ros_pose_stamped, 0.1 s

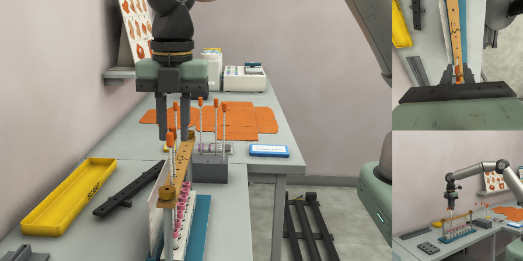R 550 260 238, 0 0 -100, -100 0 0, 24. Camera 451 895 442, 9 -95 -30, -100 -9 0
pose: {position: {x: 0.5495, y: 0.2597, z: 0.2380}, orientation: {x: 0.706, y: -0.709, z: 0.000, w: 0.000}}
gripper: {position: 0.0244}

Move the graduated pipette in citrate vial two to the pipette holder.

pose: {position: {x: 0.5500, y: 0.2598, z: 0.2378}, orientation: {x: 0.706, y: -0.708, z: 0.000, w: 0.000}}
gripper: {position: 0.0102}
